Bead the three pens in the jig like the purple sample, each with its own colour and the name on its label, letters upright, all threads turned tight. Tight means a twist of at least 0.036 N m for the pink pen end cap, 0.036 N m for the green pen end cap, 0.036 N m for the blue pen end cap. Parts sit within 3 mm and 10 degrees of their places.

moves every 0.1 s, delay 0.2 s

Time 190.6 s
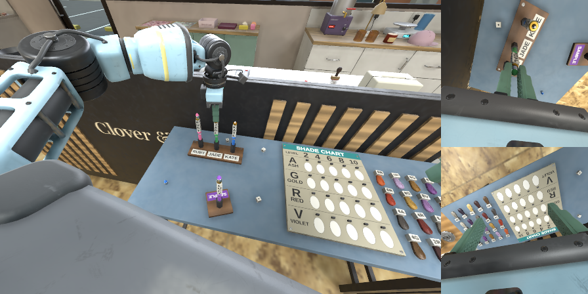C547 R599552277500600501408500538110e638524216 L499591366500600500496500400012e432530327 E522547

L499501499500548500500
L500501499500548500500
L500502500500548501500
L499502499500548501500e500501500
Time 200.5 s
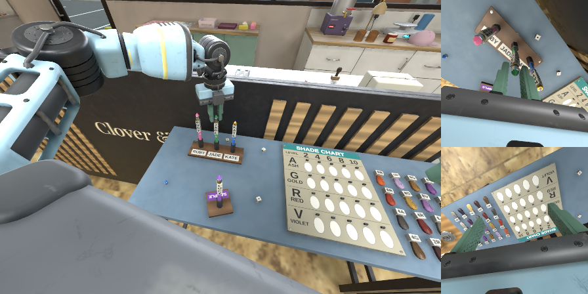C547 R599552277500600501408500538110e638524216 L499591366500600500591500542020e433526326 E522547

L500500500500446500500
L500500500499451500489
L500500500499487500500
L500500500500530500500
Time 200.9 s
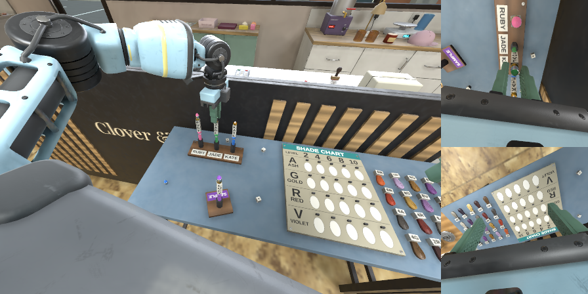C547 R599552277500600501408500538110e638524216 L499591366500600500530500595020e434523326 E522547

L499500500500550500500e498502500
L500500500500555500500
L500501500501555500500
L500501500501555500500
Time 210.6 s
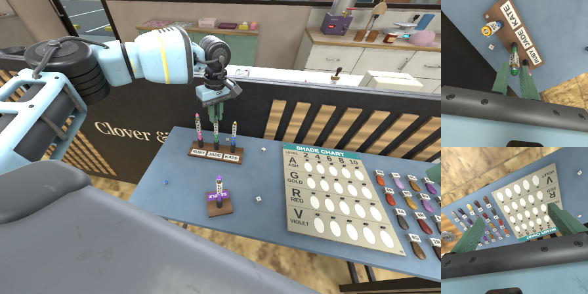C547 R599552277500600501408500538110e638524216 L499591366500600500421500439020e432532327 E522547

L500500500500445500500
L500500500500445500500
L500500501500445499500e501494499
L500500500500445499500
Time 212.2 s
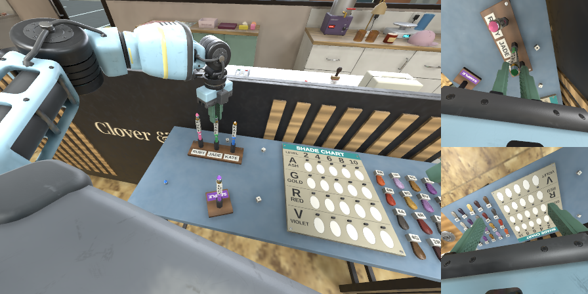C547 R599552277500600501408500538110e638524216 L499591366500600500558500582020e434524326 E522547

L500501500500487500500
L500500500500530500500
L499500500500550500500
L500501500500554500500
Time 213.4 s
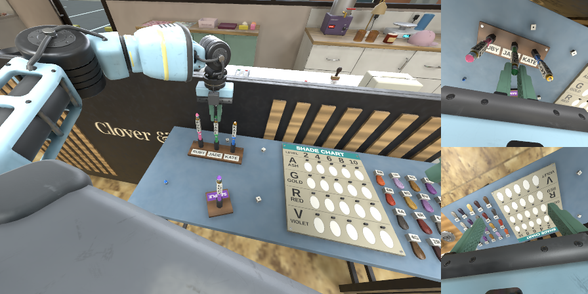C547 R599552277500600501408500538110e638524216 L499591366500600500595500470012e433529327 E522547

L500501500500555500500
L500501500500555500500
L499501500500554500500
L500501500500554500500
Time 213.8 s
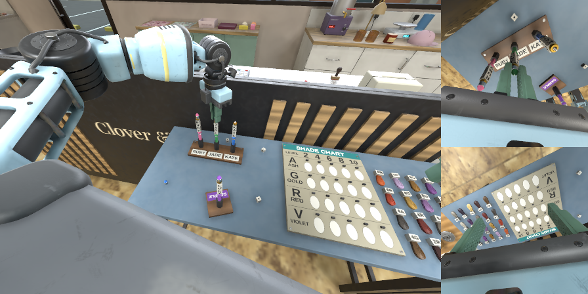C547 R599552277500600501408500538110e638524216 L499591366500600500541500409012e433530327 E522547

L500501500500555500500e499502500
L500501500500554500500
L500501500500554500500
L500501500500555500500
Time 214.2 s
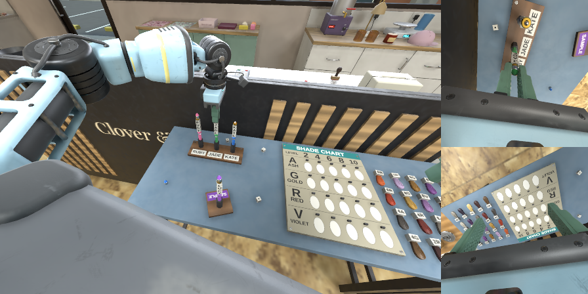C547 R599552277500600501408500538110e638524216 L499591366500600500470500405012e432531327 E522547

L499501500500554500500
L499501500500555500500e499501500
L500501500500554500500
L500501500500554500500
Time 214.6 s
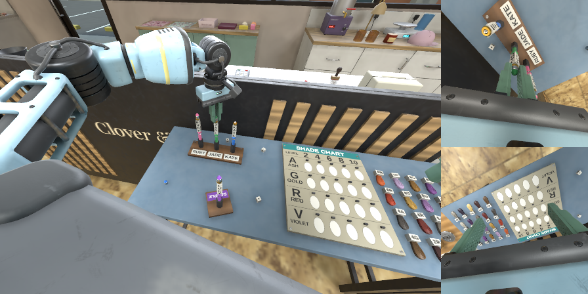C547 R599552277500600501408500538110e638524216 L499591366500600500410500457012e432533327 E522547

L500501500500555500500
L500501500500553500500
L500501500500534501500
hold
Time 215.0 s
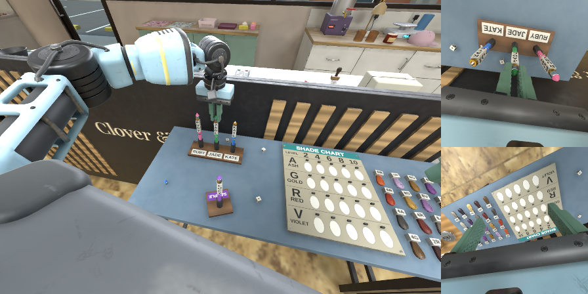C547 R599552277500600501408500538110e638524216 L499591367500600500408500538012e432534327 E522547

L499501500500502500500
hold
hold
L500501500500478500508e501496500
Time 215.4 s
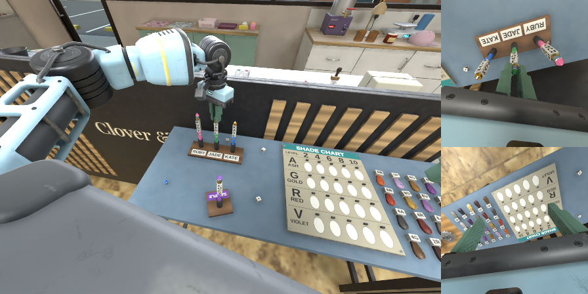C547 R599552277500600501408500538110e638524216 L499591367500600500423500564012e432535327 E522547

L500501500500457500500
L500501500500450500500
L500499500500450500500
L500499500500450500500
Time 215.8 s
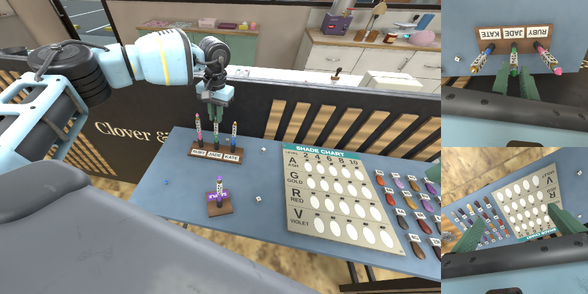C547 R599552277500600501408500538110e638524216 L499592366500600500407500537020e432534327 E522547

L500499500500449500500e500495499
L501500500500450500500
L501500500500449500500
L500500500500450499500
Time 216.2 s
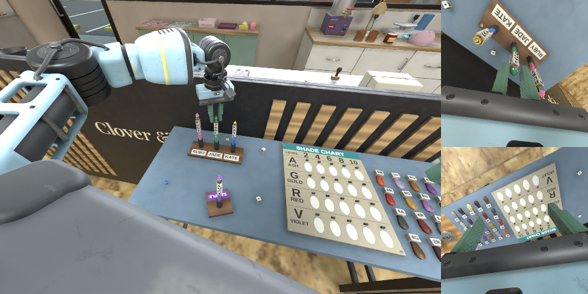C547 R599552277500600501408500538110e638524216 L499592366499600500407499462020e432533327 E522547

L499500500500450499500
L499500500500450500500e500494499
L500500500500450500500
L501499500500450500500
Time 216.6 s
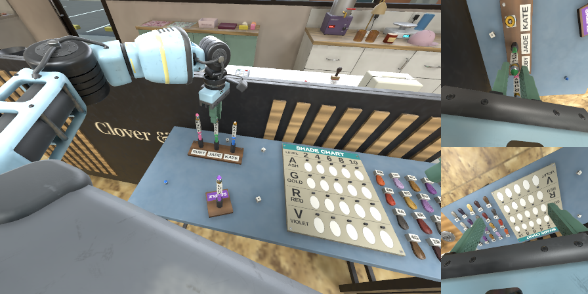C547 R599552277500600501408500538110e638524216 L499592366500600500460500408020e432532327 E522547

L500500500500449500500
L500500500500450500500
L500500500500457500490
L500500500500492500500e501497500
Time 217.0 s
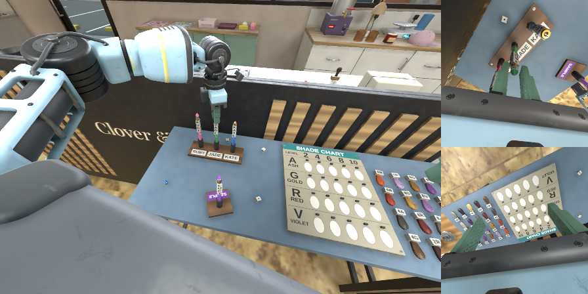C547 R599552277500600501408500538110e638524216 L499592366500600500535500406020e432530327 E522547

L500500500500530500500
L500500500500546500500
L500500500500548500500
L500500500500549500497
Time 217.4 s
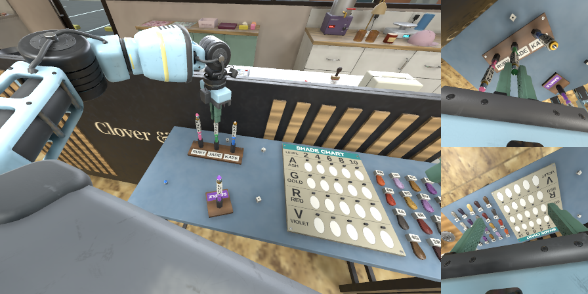C547 R599552277500600501408500538110e638524216 L499591366500600500547500412013e432530327 E522547

L500500500500549500497
L500501500500550500497e500501500
L500501500500549500500
L500501500500549500500
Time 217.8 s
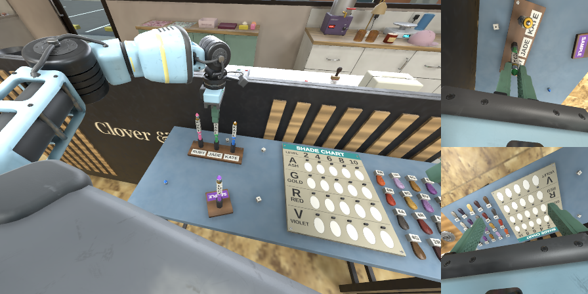C547 R599552277500600501408500538110e638524216 L499591366500600500474500403012e432532327 E522547

L500501500500549500500
L500501500500549500500
L500501500500550500500
L500501500500549500500e500500500
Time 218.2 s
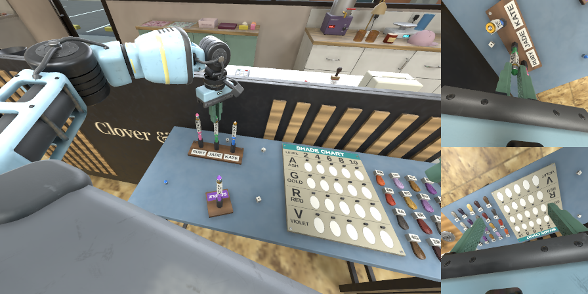C547 R599552277500600501408500538110e638524216 L499592366500600500416500447012e432533327 E522547

L500501500500547500500
L500501500500538500500
L500501500500527500500
L500501500500515500500
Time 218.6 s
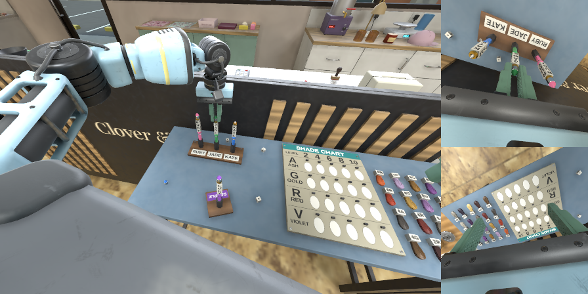C547 R599552277500600501408500538110e638524216 L499592366500600500402500517012e432534327 E522547

hold
hold
L500501500500499500519
hold
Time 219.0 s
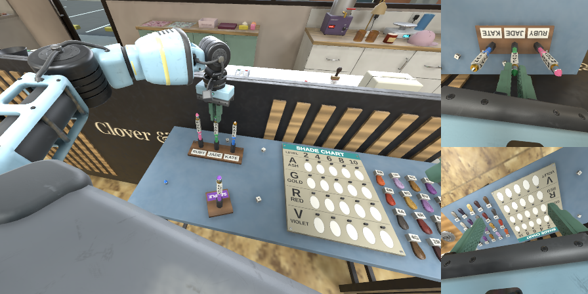C547 R599552277500600501408500538110e638524216 L499592366500600500409500542012e432534327 E522547

L500500500
L500499500500500500500
hold
hold
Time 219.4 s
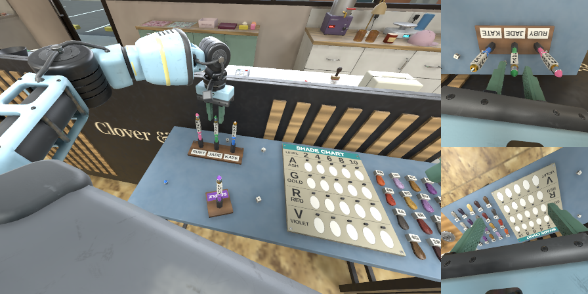C547 R599552277500600501408500538110e638524216 L499592366500600500409500542031e432534327 E522547

L499488500
L497477497500498500500
L486478488500492500500
L475488478500487500500
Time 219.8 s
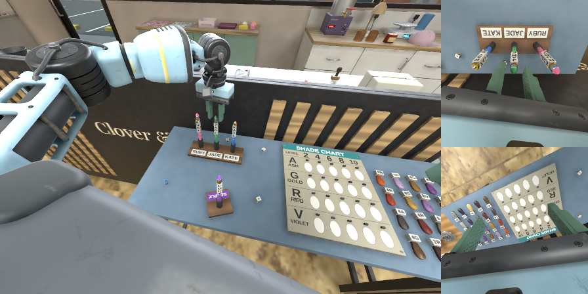C547 R599552277500600501408500538110e638524216 L498588366500600500409500541031e432533327 E522547

L468502473500484500500
L466515471500483500500e460502489
L467524472499483500500
L469526473499483500500
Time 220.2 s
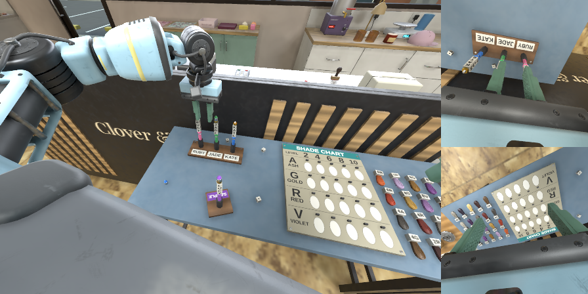C547 R599552277500600501408500538110e638524216 L488586357500600500403500522031e419531324 E522547

L470529473499483500500
L470529474500483500500
L471531474500483500500
L472532475500483500500
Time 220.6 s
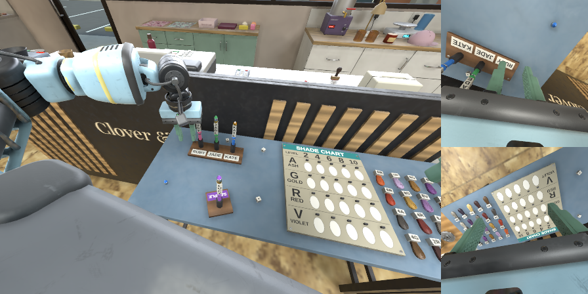C547 R599552277500600501408500538110e638524216 L472599343500600500400500493031e399537316 E522547

L473533476499483500500
L474533477499484500500
L476532479500485500500e482508484
L479530482500486500500
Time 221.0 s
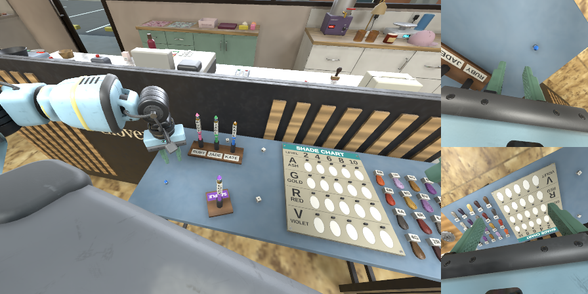C547 R599552277500600501408500538110e638524216 L460614332500600500405500467031e388543308 E522547

L485524487500490500500
L491519492
L496510496500499500500
hold
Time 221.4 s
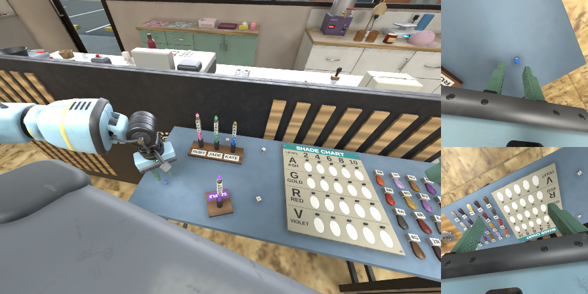C547 R599552278500600501408500538110e638524217 L453624326500600500411500454031e383545304 E522547

hold
hold
L500509501
L500517501
L500518500
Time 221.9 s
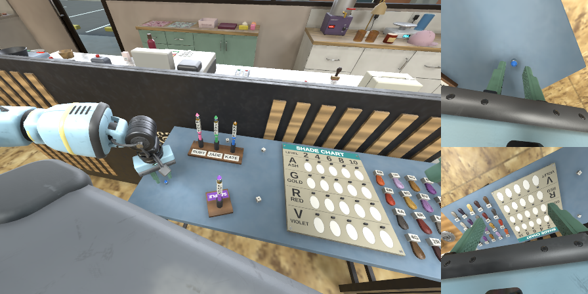C547 R599552278500600501408500538110e638524216 L453625326500600500411500454031e382546303 E522547

L500514500500500500479
hold
hold
hold
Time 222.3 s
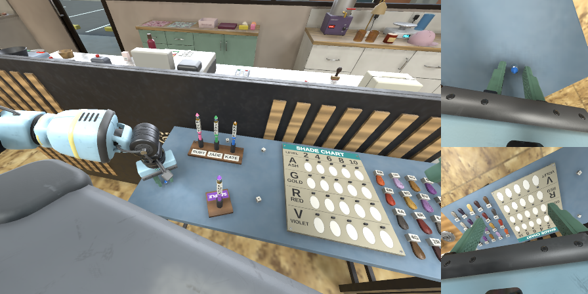C547 R599552278500600501408500538110e638524216 L453633326500600500411500454017e384549305 E522547

hold
L503487502500498500497
L508474505500496500497
L519467511500491501497
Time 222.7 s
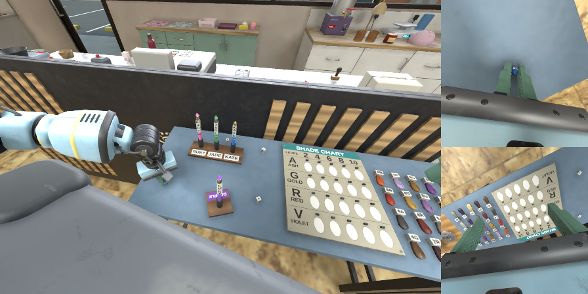C547 R599552278500600501408500538110e638524216 L453631326501600500412500452013e384548304 E522547

L528466517499486501500
L534467520499484500500e528486523
L536470521500483500500
L536471521500483500500
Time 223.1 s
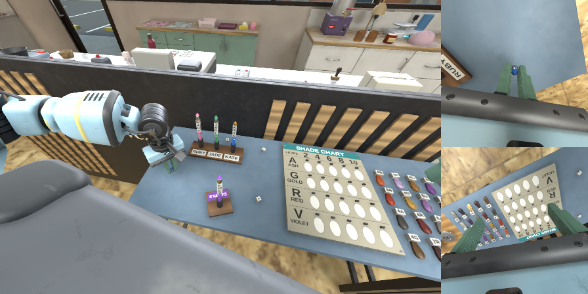C547 R599552278500600501408500538110e638524216 L462618332500600499420499439012e389545309 E522547

L537472522500483500500
L538474523500483500500
L538474523501484500500
L538475522501484500500
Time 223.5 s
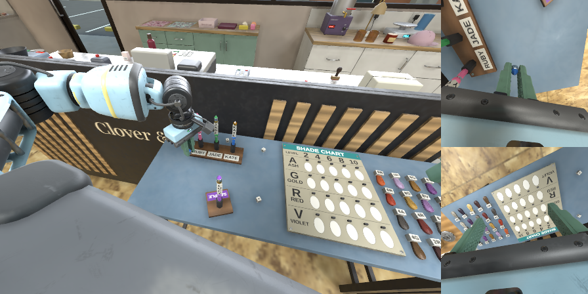C547 R599552277500600501408500538110e638524216 L481603343500600499442499419012e407538321 E522547

L539476522500484500500e541487511
L539477523500484499500e543487509
L539478524501484499500
L537482522500484500500
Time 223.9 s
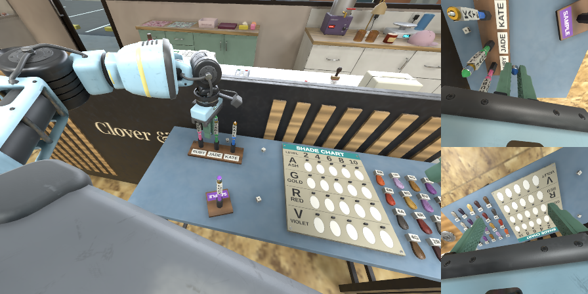C547 R599552278500600501408500538110e638524217 L496594352500600499461499408012e421535325 E522547

L535484521500486500500
L527491516501491500500
L519497511501495500500
L509500506
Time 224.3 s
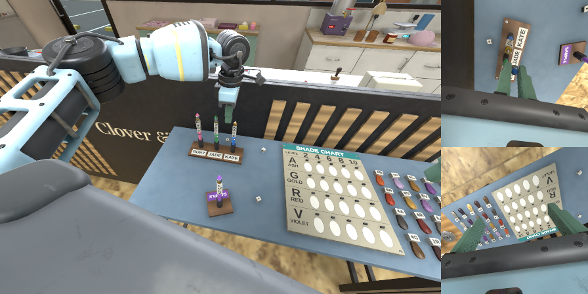C547 R599553278500600501408500538110e638524217 L512587361500600499482499402012e440531327 E522547

L502501502
hold
hold
hold
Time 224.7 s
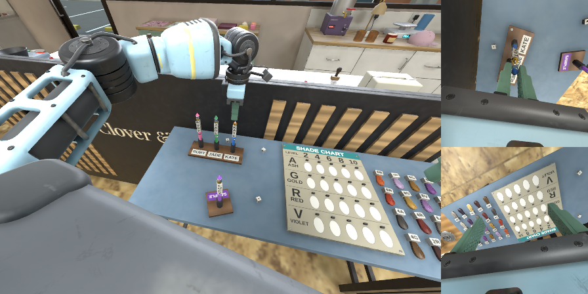C547 R599553278500600501408500538110e638524217 L515586363500600499485499401012e447531327 E522547

L501502500
L502504500
L502506500
L502506500
L501506500
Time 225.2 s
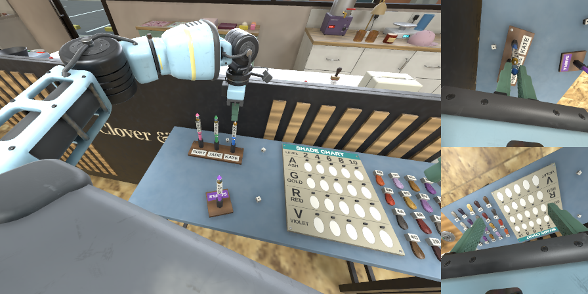C547 R599553278500600501408500538110e638524217 L516588363500600500485500401012e447532328 E522547

L500505500
L500505500
L500505500
L500504500
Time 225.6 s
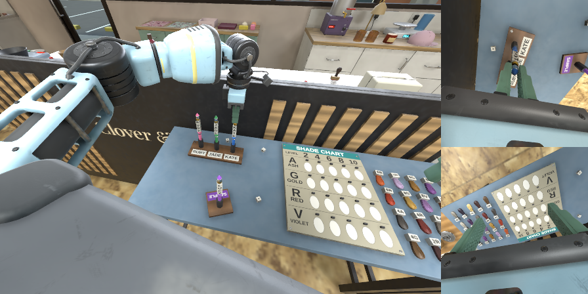C547 R599553278500600501408500538110e638524217 L516590363500600500485500401012e447533328 E522547

L500503500
hold
L500500500
hold
hold
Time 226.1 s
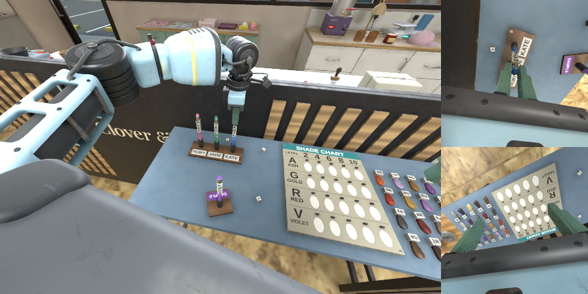C547 R599553278500600501408500538110e638524217 L516591363500600500485500401012e447534328 E522547

hold
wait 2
L500501500500520500500
L500501500500540500500
L500501500500546500500
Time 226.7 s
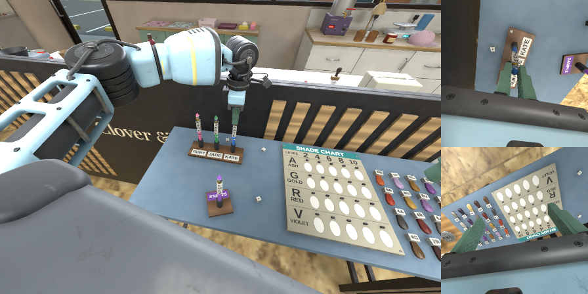C547 R599553278500600501408500538110e638524217 L516591363500600500485500401012e447533328 E522547

L499502500500547500500
L499502500500547500500
L500502500500548500500
L500502500500548500500
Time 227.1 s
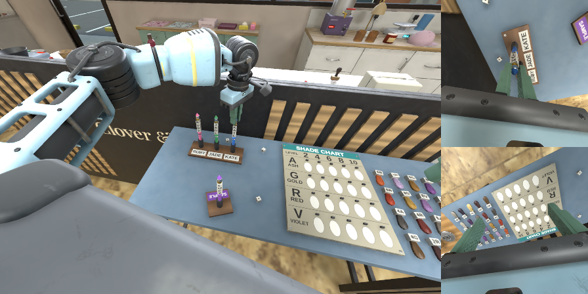C547 R599553278500600501408500538110e638524217 L516591363500600500428500431012e447535328 E522547

L499502500500547500500
L499502500500547500500
L499502500500548501500e500499500
L499502500500547501500
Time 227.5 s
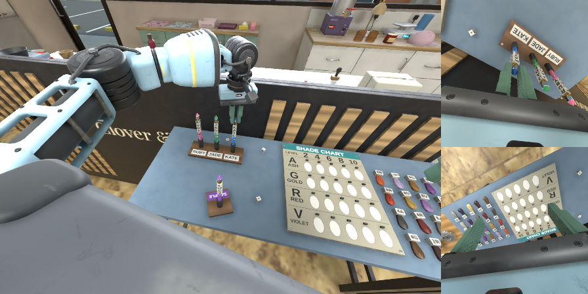C547 R599553278500600501408500538110e638524217 L516591363500600500400500496012e447536328 E522547

L499502500500544500500
L498502500500527500500
L498502500500510501500
hold
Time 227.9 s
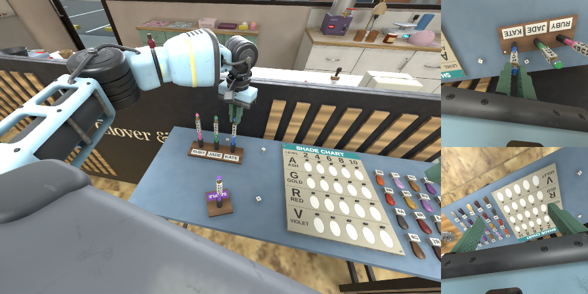C547 R599552278500600501408500538110e638524217 L516591363501600500424500565012e446536328 E522547

L499502500
L500500500500500500500
hold
hold
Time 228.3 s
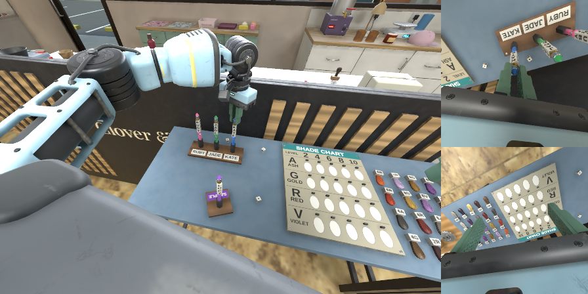C547 R599552277500600501408500538110e638524216 L516591363500600500428500569012e447536328 E522547

hold
L499501500500477500508
L498502500499455500500
L499502500499448500500
L500500500500446500500
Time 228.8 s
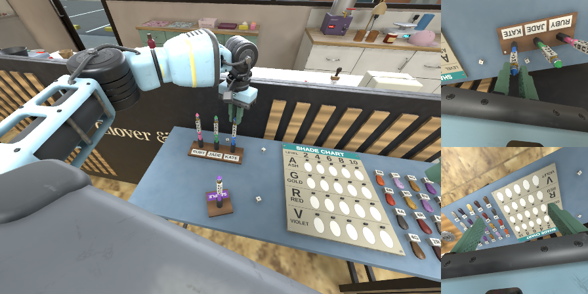C547 R599552277500600501408500538110e638524216 L516591363500600500409500541020e446536328 E522547

L500500500500445500500
L500500500500445500500
L500500500500445500500e502495500
L500500500500445500500
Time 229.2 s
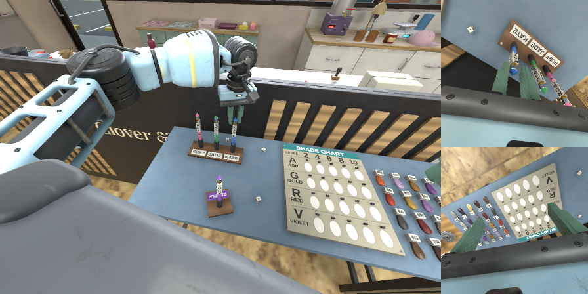C547 R599552277500600501408500538110e638524216 L515591363500600500404500471020e446536328 E522547

L500499500500445500500
L500500500500446500500
L501500500500446500500
L501500500500445500500
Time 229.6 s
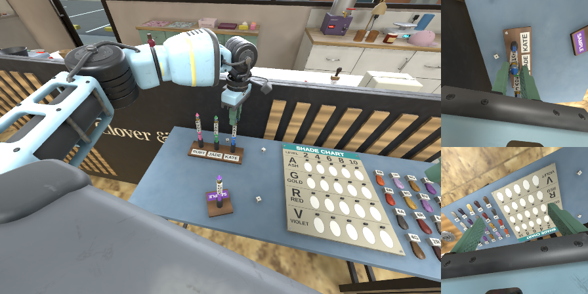C547 R599552278500600501408500538110e638524216 L515591363500600500467500406020e447534328 E522547

L500500500500446500500
L500500500500446500500e499494499
L500500500500445500500
L500500500500445500500
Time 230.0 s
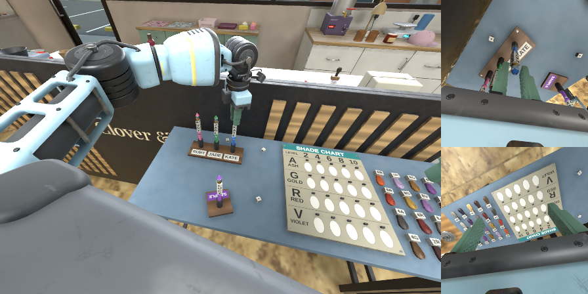C547 R599552277500600501408500538110e638524216 L516591363500600499547500412020e447533328 E522547

L500500500500445500500
L500500500500446500500
L500500500500446500500
L500500500500445500500
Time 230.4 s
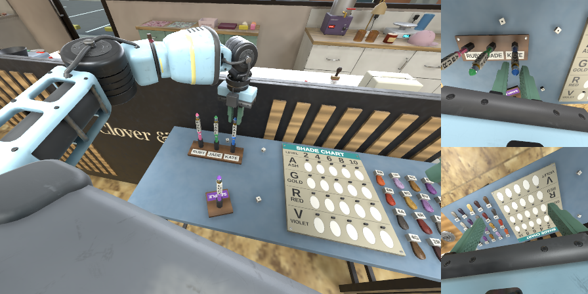C547 R599552277500600501408500538110e638524216 L516591363500600500594500466020e447532327 E522547

L500500500500446500500
L500500500500445500500e502493499
L500500500500445500500
L500499500500445500500
